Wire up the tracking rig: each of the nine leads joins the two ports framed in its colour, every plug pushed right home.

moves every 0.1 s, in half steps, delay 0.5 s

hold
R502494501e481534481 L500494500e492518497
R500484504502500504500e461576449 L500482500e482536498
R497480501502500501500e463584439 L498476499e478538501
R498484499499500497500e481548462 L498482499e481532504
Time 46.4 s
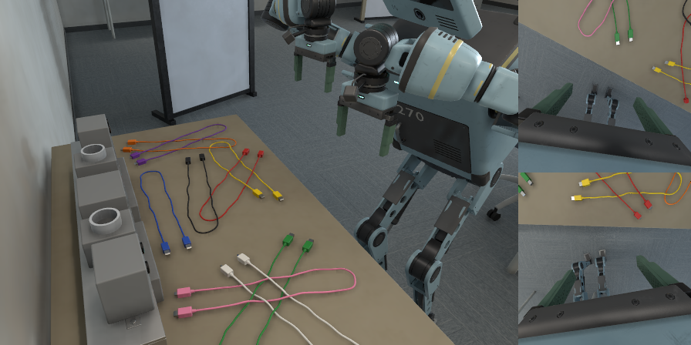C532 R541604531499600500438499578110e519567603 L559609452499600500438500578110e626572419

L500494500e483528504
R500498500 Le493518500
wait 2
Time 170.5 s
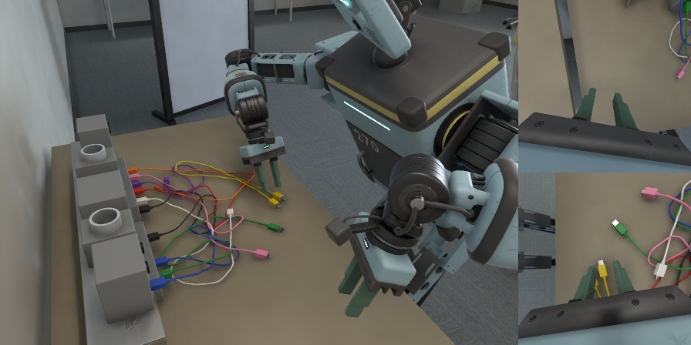C532 R512657480523590463416499446032e489604577 L536627356471596498492499600032e626585337

hold
R503512499492496495491
R503526499483494489500
R503534499481492488500
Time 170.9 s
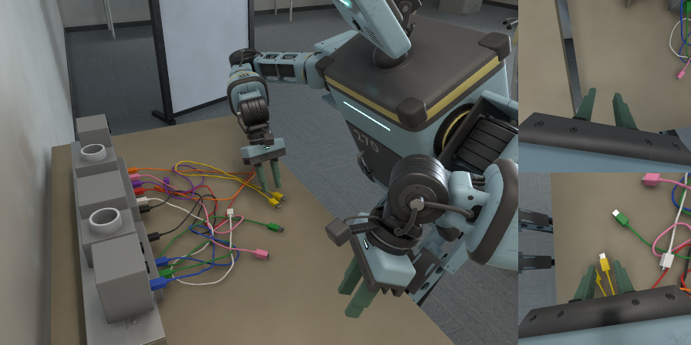C532 R512660483523590463414500448032e491605580 L536627356471596498492499600032e625585337

R503536499484492492500
R502532501490496494500
R502524501
R502518501500500500500
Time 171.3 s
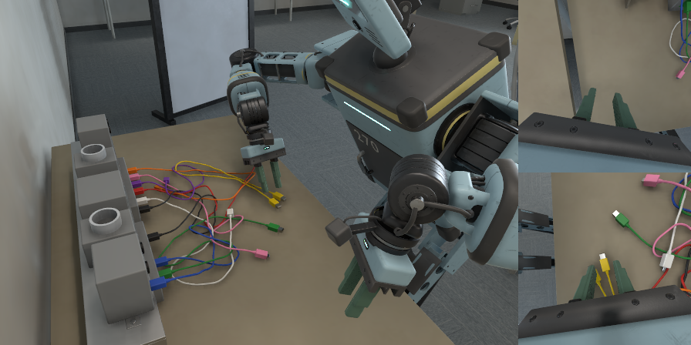C532 R512660483523590462415500448032e492606581 L536627356471596498492499600032e625585337

R502518501502500501485
hold
hold
hold
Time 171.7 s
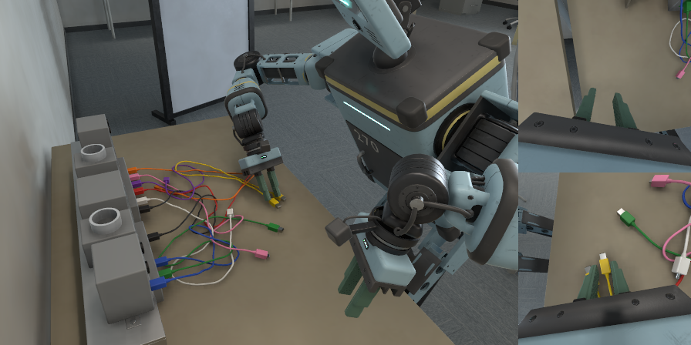C532 R513668483532582452418500443023e496609585 L536627356471596498492499600032e625585337

hold
hold
R501516503
R498514499
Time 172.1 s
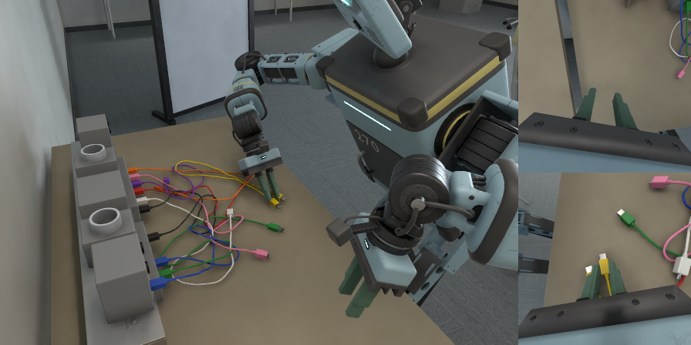C532 R513668483533581452418500443016e496610585 L536627356471596498492499600032e625585337

R490514494
R480514487501500503510
R480514487501500503508
hold
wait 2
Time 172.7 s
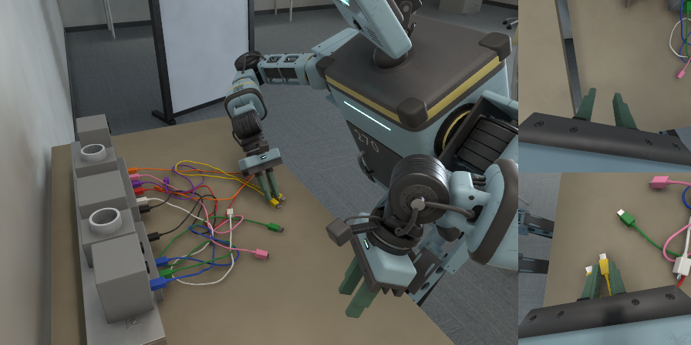C532 R513668482534581452418500443016e496610585 L536627356471596498492499600032e625585337

R499500502
R497504501
R499506502
R500506500
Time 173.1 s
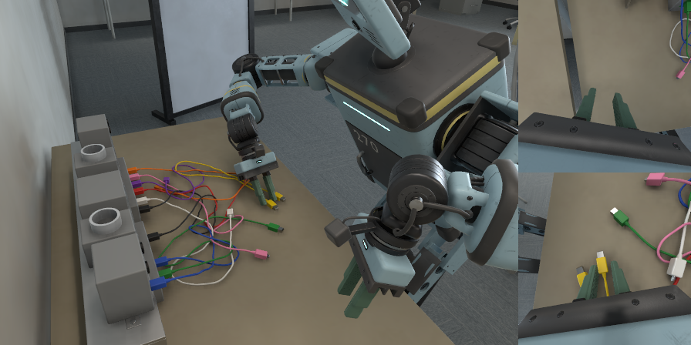C532 R510670481533581452418500443024e495611583 L536627356471596498492499600032e625585337

hold
hold
R500500500500500500484
hold
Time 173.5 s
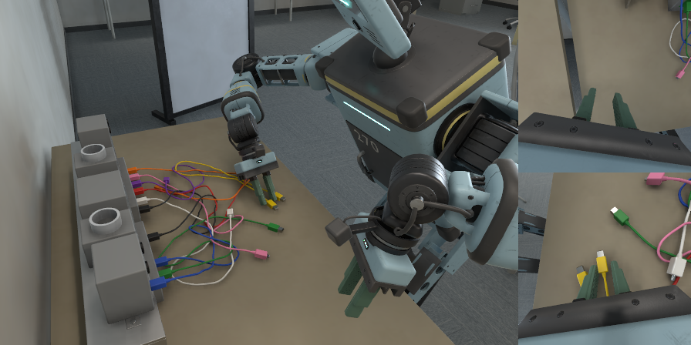C532 R510670481533581452418500443024e495611583 L536627356471596498492499600032e625585337

hold
hold
hold
hold
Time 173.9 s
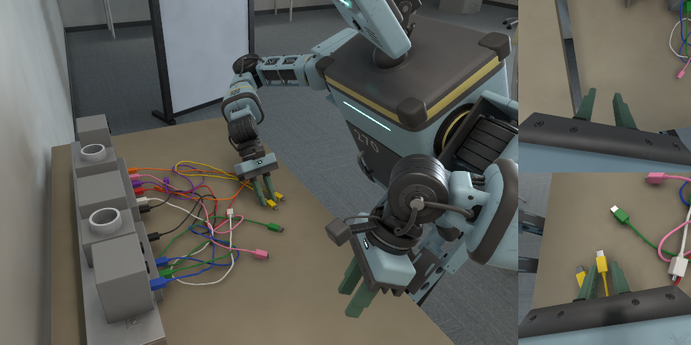C532 R510671481533581452418500443022e495611583 L536627356471596498492499600032e625585337

R500478500
R497454498500504500500
R489440488500514500500e496474500
R475436475500526500500e490470494
R460436458500544500500
R447440445498558499500
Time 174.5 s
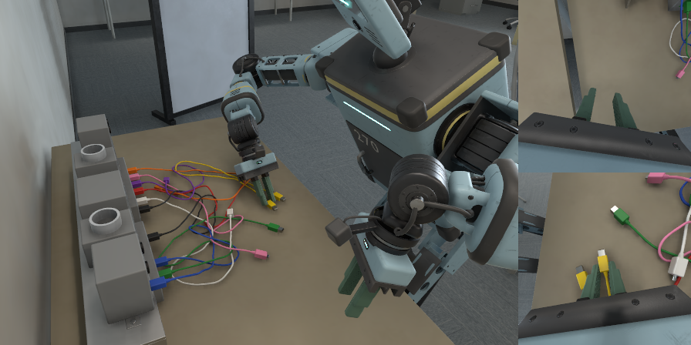C532 R510670481533581452418500443016e495611583 L536627356471596498492499600032e625585337

R438450437498564499500
R433462434498566499500
R428476431498568499500
R426486430500570500500
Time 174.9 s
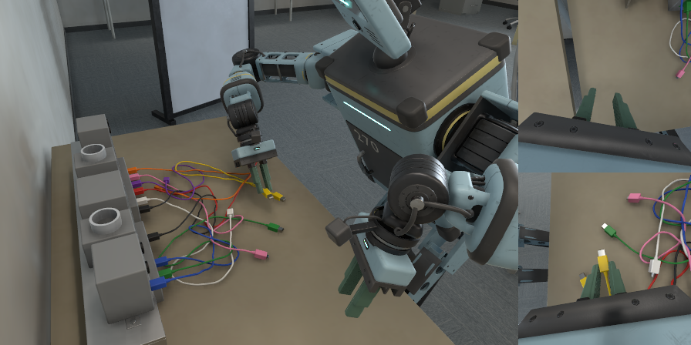C532 R506657477525582448410499456016e494606583 L536627356471596498492499600032e625585337

R426496430500568500500e463504408
R426500430500568500500
R425506432500568500500
R426512434500568500500
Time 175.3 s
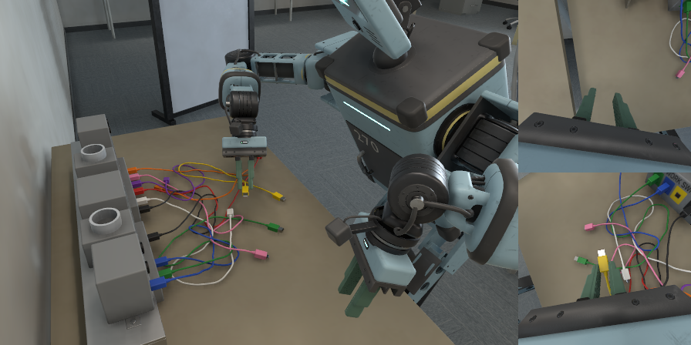C532 R493648464499581442400500502016e488604575 L536627356471596498492499600032e625585337

R428516438500568500500
R435520442500564500500e498510390
R442528449500554500500e505508406
R449538461502540501500
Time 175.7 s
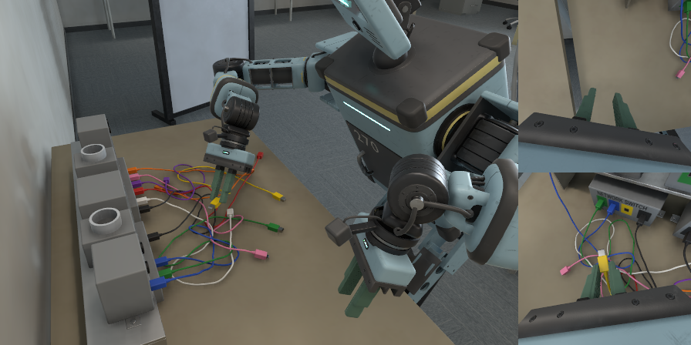C532 R476646449471581449413500550016e480605555 L536627356471596498492499600032e625585337

R459550474502522501500
R467558484
R478550493500502500500
R486536496
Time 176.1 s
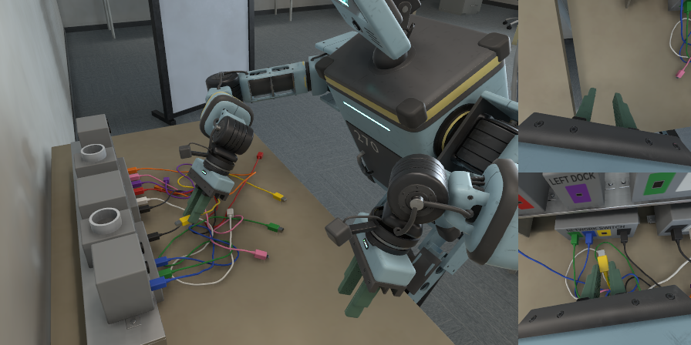C532 R461649435450581468447501585016e477608532 L536627356471596498492499600032e625585337

R490520496
R490508496
hold
hold
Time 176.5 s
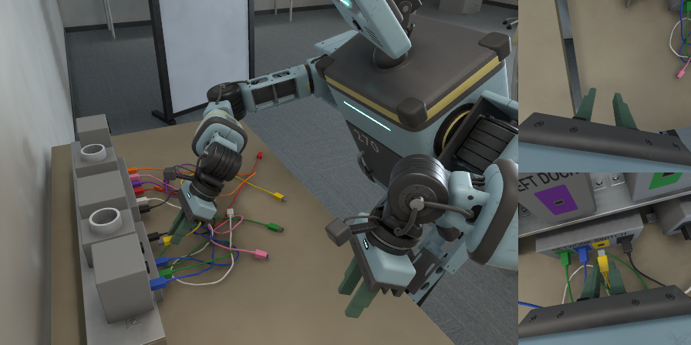C532 R452659430446581476459500591016e479613520 L536627356471596498492499600032e625585337

hold
R492500497
R487500494500498500500
R486500491
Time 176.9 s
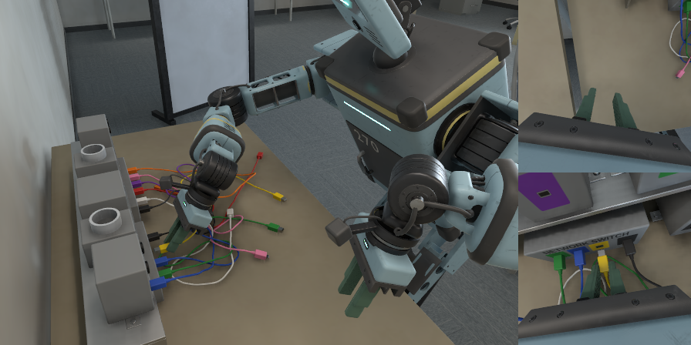C532 R450663429446581476460500591016e480615519 L536627356471596498492499600032e625585337

R485500493
R483500494
R479502492
R478502491e500492488
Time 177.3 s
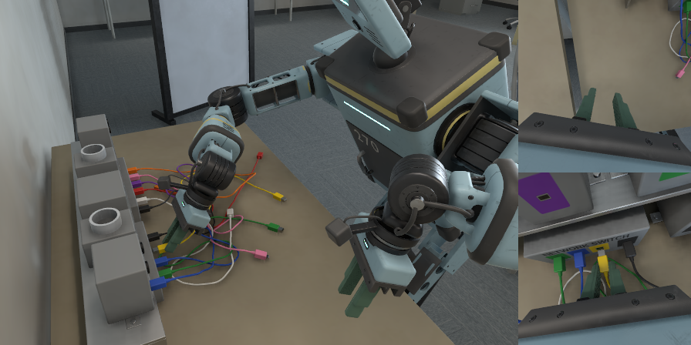C532 R449663428446581476459500591016e480615519 L536627356471596498492499600032e625585337

R475502491
R473502490
R469502490
R467502489498500503500
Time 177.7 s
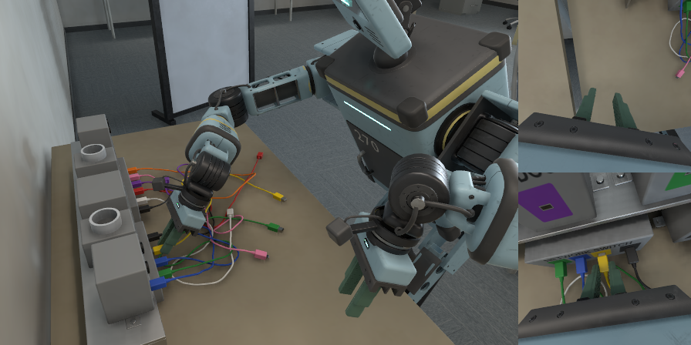C532 R447663427447581476459500591016e481615517 L536627356471596498492499600032e625585337

R470502491
R480502494
R491502499
R493502500
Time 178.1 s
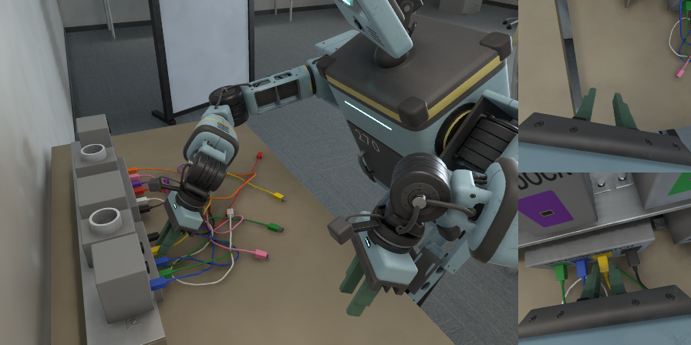C532 R446663426448582477459500591016e481614516 L537626357470596498492500600032e625585337

hold
hold
R494502498499500502516
hold
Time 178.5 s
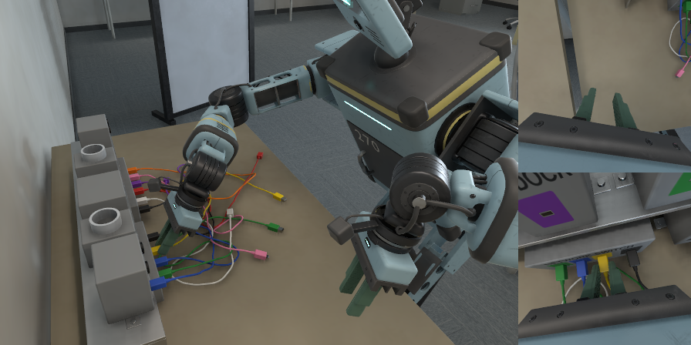C532 R446663426448582477459500591016e481614516 L537626357471596498492499600032e625585337

hold
R500500500
R502496501
R512484507
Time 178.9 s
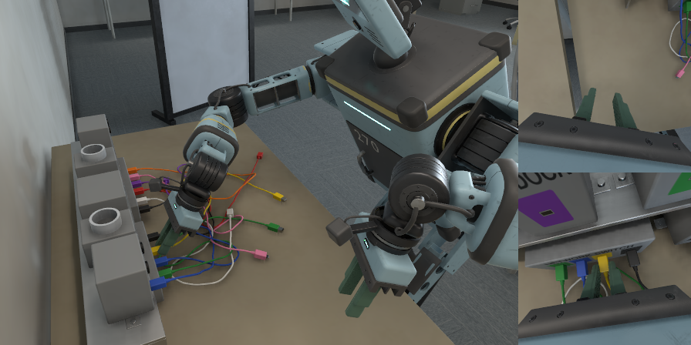C532 R446663426447581476459500591018e480614516 L536627356471596498492499600032e625585337

R524470515500502500500
R527456529500510500500
R521448542501522498500e491472518
R500446559502540497500e491468518
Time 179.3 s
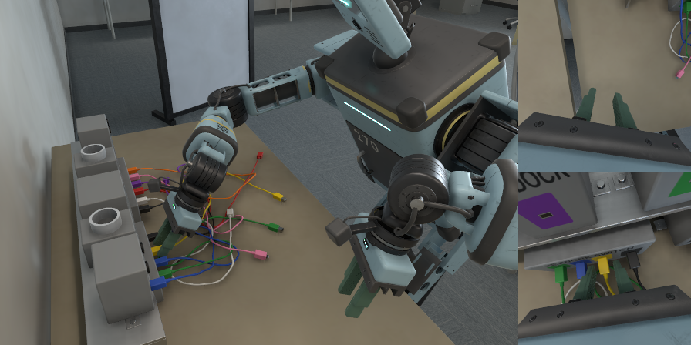C532 R445663426447581476459500591032e481614516 L536627356471596498492499600032e625585337

R483448576502554494500e492470516
R472452589503562492500
R472460593503566492500
R472474598502566494500
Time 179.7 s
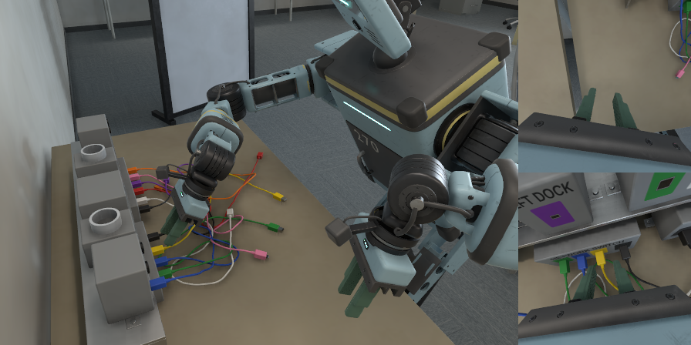C532 R450656431445581478464500593032e480612519 L536627356471596498492499600032e625585337

R471484602499566494500e495484535
R472494605499564494500e493464541
R472498605499564494500e495450546
R474506602499566494500e498452544
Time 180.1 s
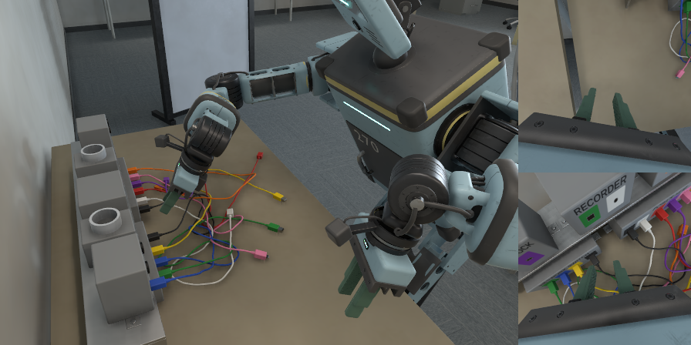C532 R447646445444583498497500600032e478606524 L536627356471596498492499600032e625585337

R475514600496566495500e499458542
R475524596495564497500e502478542
R478532595496564495500e503504537
R480538584495562497500e503518533
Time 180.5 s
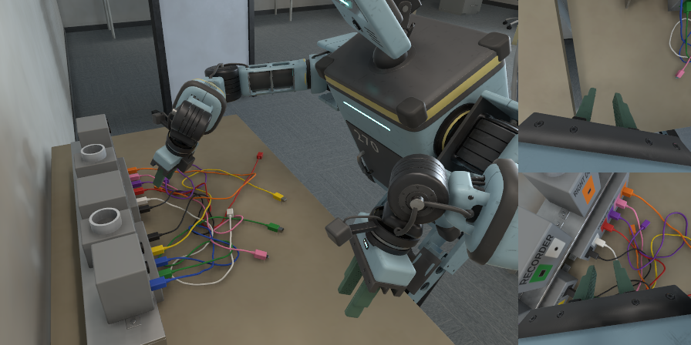C532 R440642470455586525550500587032e477602531 L536627356471596498492499600032e625585337

R483548576497556498500e504526528
R485542561498546499500
R489538547498536499500
R494534529497522501500
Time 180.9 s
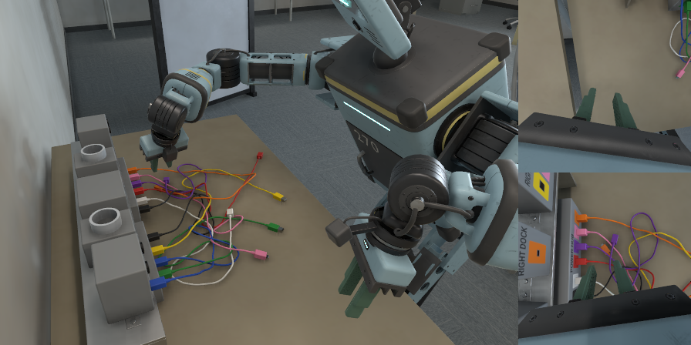C532 R435646492475588540585500553032e477594540 L536626356471596498492499600032e625585337

R499528513499510502500
R500516504
R500506500500500500500
hold
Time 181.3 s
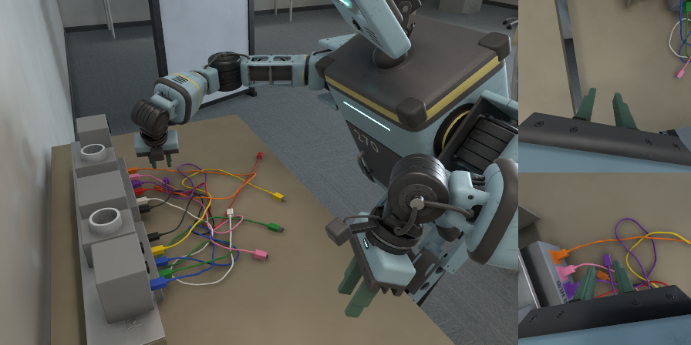C532 R431655507493590544599499516032e477598546 L536627356471596498492499600032e625585337

hold
R503492483494498498500
R507484462487494499500
R513474442478492498500
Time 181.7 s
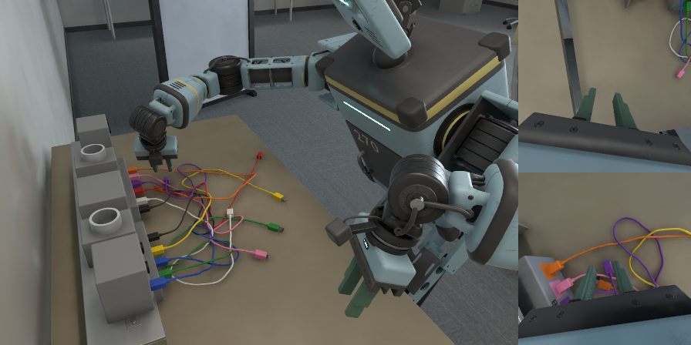C532 R431660510496590543600500509032e478602548 L536627356471596498492499600032e625585337

R518468431472490496500
R533468436472490496500e501488510
R550474451477492495500e503490521
R564486481485494498500e507496538
R571498511
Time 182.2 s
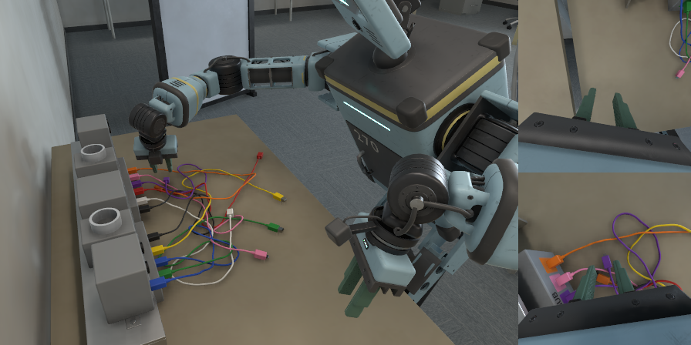C532 R432658506496592539599500511032e478601547 L536627356471596498492499600032e625585337

R558512543
R534526562
R509534572
R490538569
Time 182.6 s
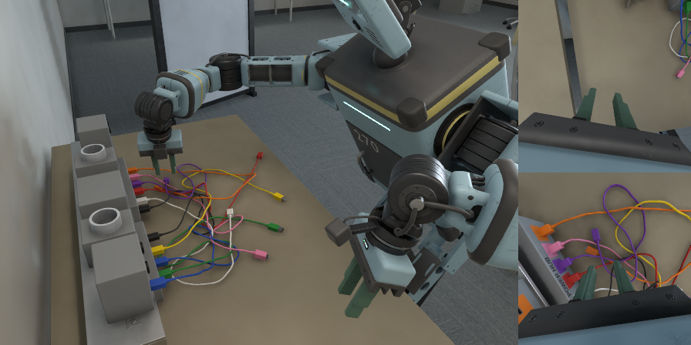C532 R439652493497598520598500518032e478599549 L536627356471596498492499600032e625585337

R463536548
R441530522
R431518501e485498467
R433508491
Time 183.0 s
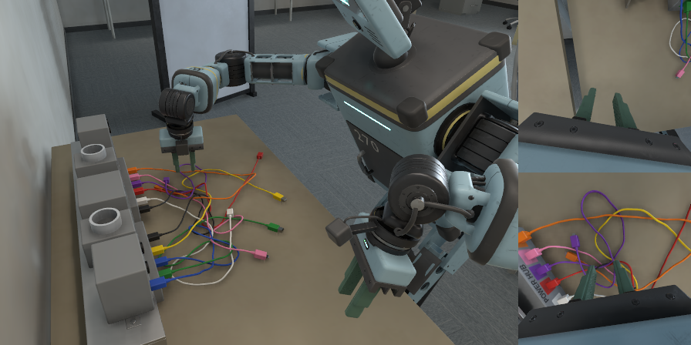C532 R451654500496598517598501519032e482601562 L536627356471596498492499600032e625585337

R448502489502500501500
R468500494
R485500498
hold
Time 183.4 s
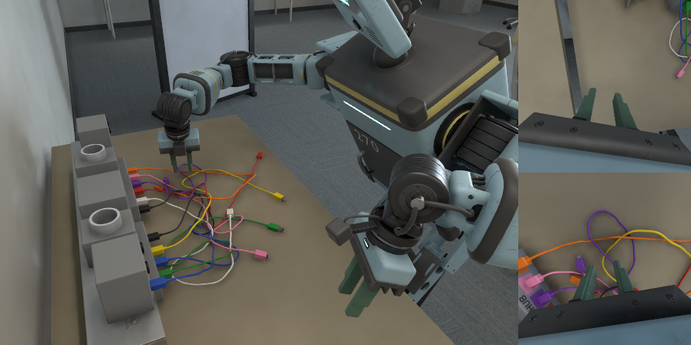C532 R444661510497598517598500519032e484603567 L536627356471596498492499600032e625585337

hold
R500500500
hold
hold
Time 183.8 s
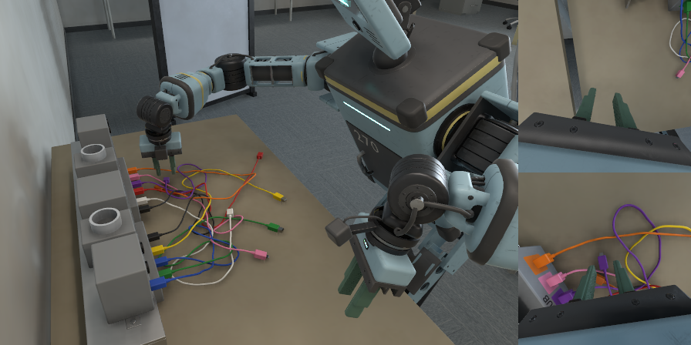C532 R432662508497598518598499519032e481603560 L536627356471596498492499600032e625585337

R501516503502500501491
R501532503
R502536501503500499500
R502528501
R500516500
hold
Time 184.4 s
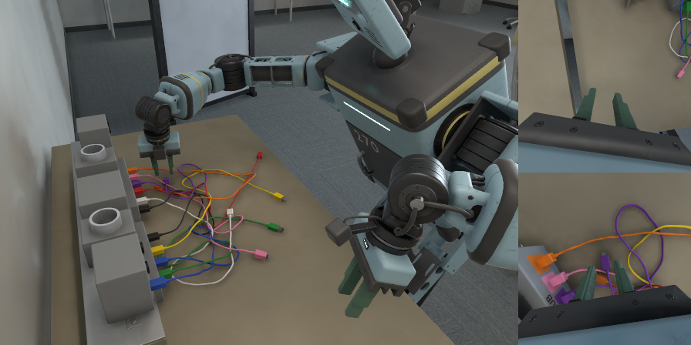C532 R432663508497598518598500519031e481603559 L536627356471596498492499600032e625585337

hold
R500500500500500500485
hold
hold
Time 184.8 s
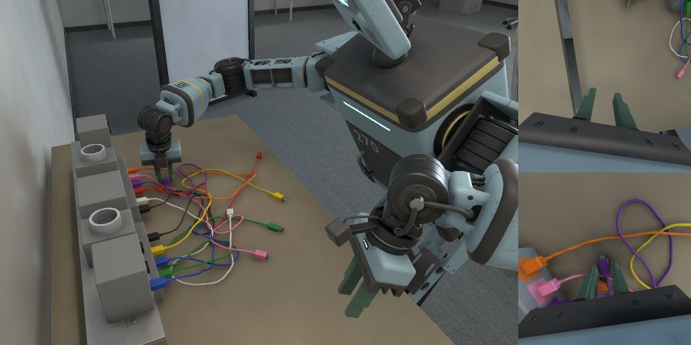C532 R432669509497598520598500519023e481606558 L536627356471596498492499600032e625585337

hold
hold
hold
R500478500
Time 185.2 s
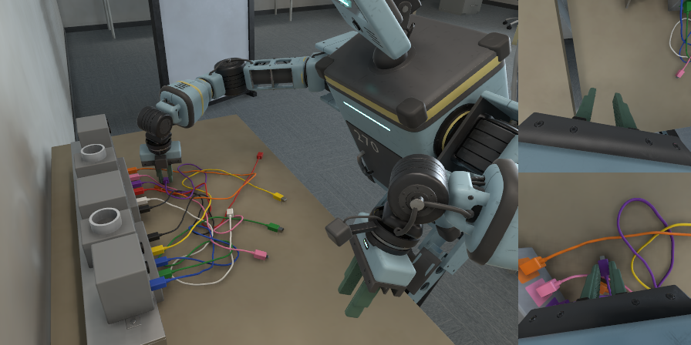C532 R432670509496598520598500519016e481606558 L536627356471596498492499600032e625585337

R502456497500498500500
R502442485502490501500
R505438470502480501500
R511436445503464502500e489466472
R515438424506448502500
R517444409508440503500
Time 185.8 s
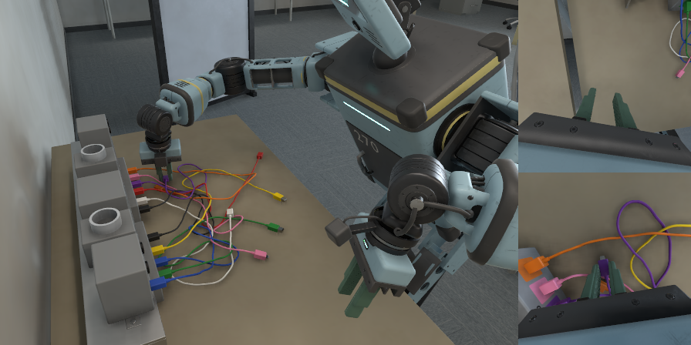C532 R432666509496598520598500519016e481606559 L536627356471596498492499600032e625585337

R518452400507436504500
R521464395506436506500
R522476391505438508500e493482432
R522486386505438508500e497484430
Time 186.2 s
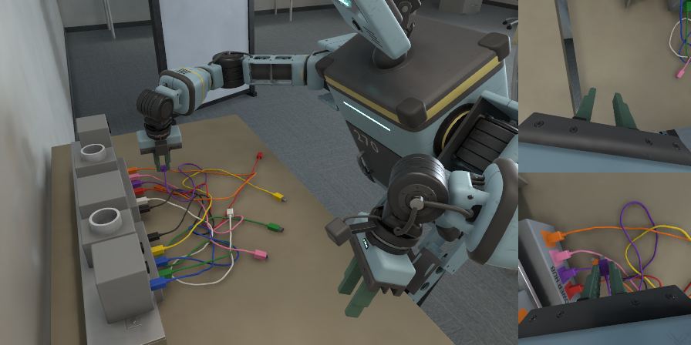C532 R433655502492598520594501534016e480600556 L536627356471596498492499600032e625585337

R523490385502438508500e500488429
R522490382502436508500e504492429
R522488382502436508500e508492432
R524484383499438509500e510492435
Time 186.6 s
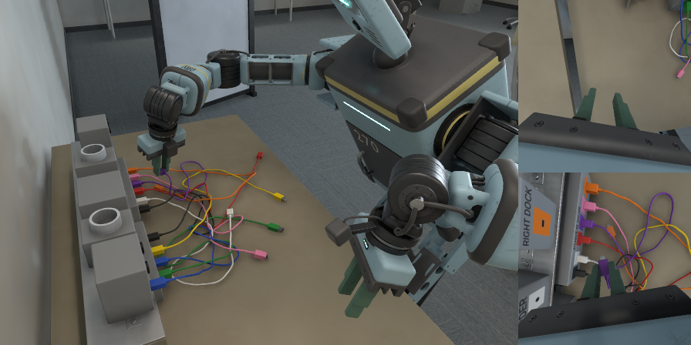C532 R438644479478596519564500577016e477595543 L536627356471596498492499600032e625585337

R525478386499438509500e513490435
R523474392497442508500e515486443
R520478404496448507500
R509490423496458507500
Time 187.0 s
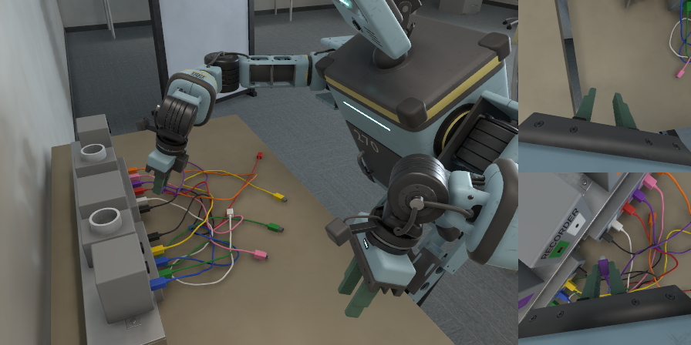C532 R442641453466594508522500598016e477592527 L536627356471596498492499600032e625585337

R497504444497470505500
R488518466499484502500
R486522484
R487516494
